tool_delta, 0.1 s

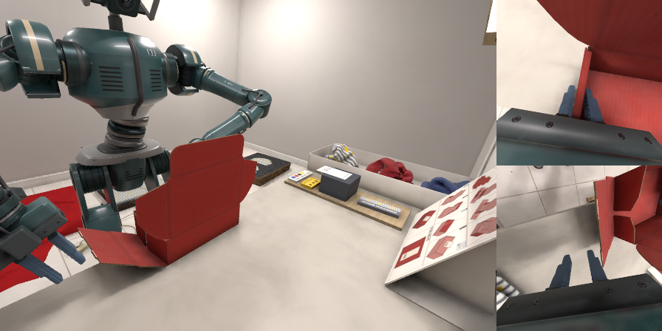R -301 342 319, 41 89 21, 59 -44 68, 31. L -42 401 621, 48 84 -25, -66 16 -73, 18. Base. Camera 1223, 3 37 93, 100 -7 0

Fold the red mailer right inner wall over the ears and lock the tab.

R501522508500500500500 L499500504503502501497 B500500500
